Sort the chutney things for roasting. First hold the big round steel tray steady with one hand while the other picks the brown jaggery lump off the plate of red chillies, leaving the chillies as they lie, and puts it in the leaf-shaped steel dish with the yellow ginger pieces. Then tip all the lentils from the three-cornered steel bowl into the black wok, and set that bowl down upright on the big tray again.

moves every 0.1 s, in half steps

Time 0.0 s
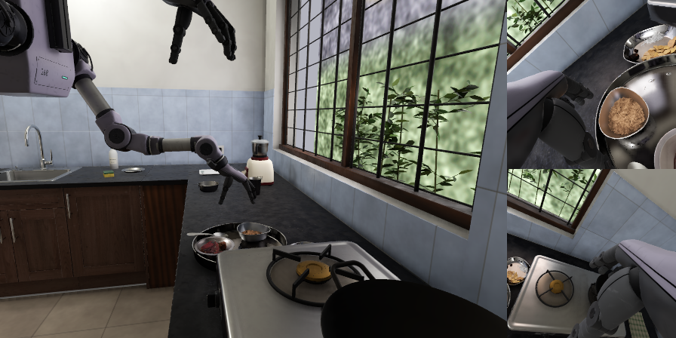C511 R473472398506600506599495485096t515488623i526605624m505606625r484606622l460602603e383393353 L486577499500600500402500481096t515512623i526395624m505394625r484394622l460398603e381522508

hold
R502500501
R504498505502494496500
R511498510504486488500
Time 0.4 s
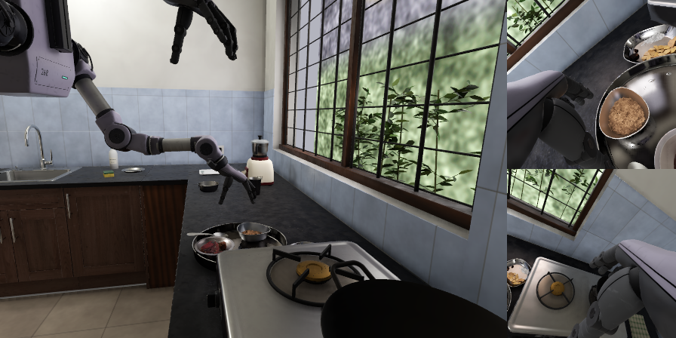C511 R474471398508599507599492488096t515488623i526605624m505606625r484606622l460602603e383394353 L486577499500600500402500481096t515512623i526395624m505394625r484394622l460398603e381522508

R516496517505478482500
R517492523508470477500
R518490525509466471500
R514488525509466466500
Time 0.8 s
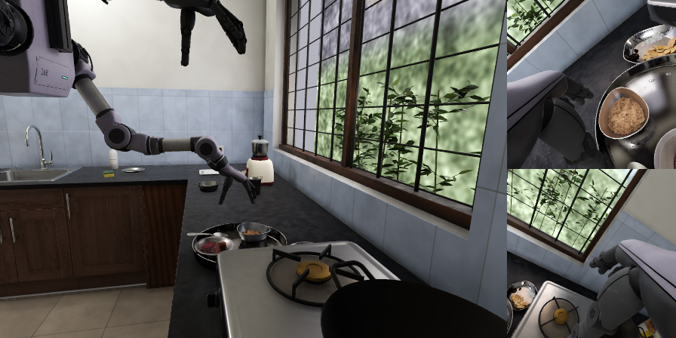C511 R478470403522597514597477507096t515488623i526605624m505606625r484606622l460602603e383407342 L486577498500600500402500481096t515512623i526395624m505394625r484394622l460398603e381522508

R508486527508466463500
R502486526508468463500
R498488521505472464500
R496490516503478468500
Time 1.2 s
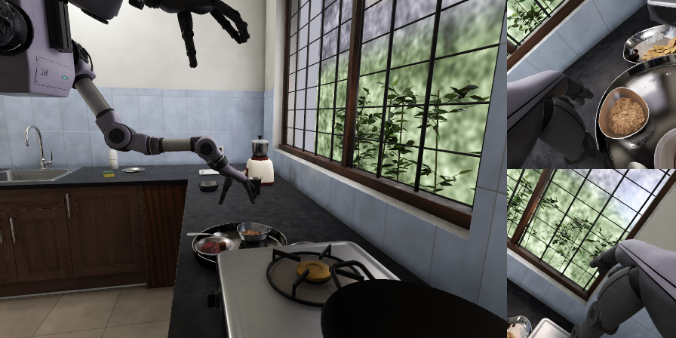C511 R480466409545585526581449529096t515488623i526605624m505606625r484606622l460602603e381428332 L486577499500600500402500481096t515512623i526395624m505394625r484394622l460398603e381522508

R493494512501484476500
R495496509501490485500
R498498504502496492500
hold
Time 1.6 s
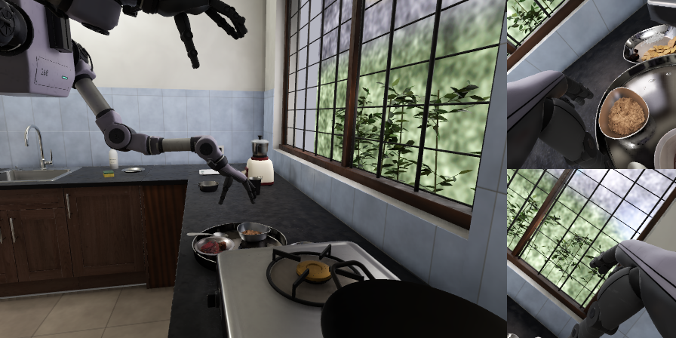C511 R479465411552580530573441533096t515488623i526605624m505606625r484606622l460602603e380439329 L486577499500600500402500481096t515512623i526395624m505394625r484394622l460398603e381522508

hold
R500500500
hold
L501500503
L508496511503496495500
L522486527507490486500
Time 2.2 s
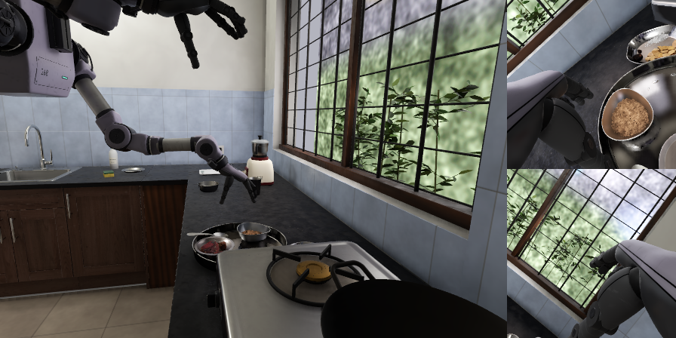C511 R479465411552580530573441533096t515488623i526605624m505606625r484606622l460602603e380439329 L487576500503600502402503479096t515512623i526395624m505394625r484394622l460398603e381522508

L537474546510482476500
L550458567513478466500
L561438582515476454500
L564416588519476442500
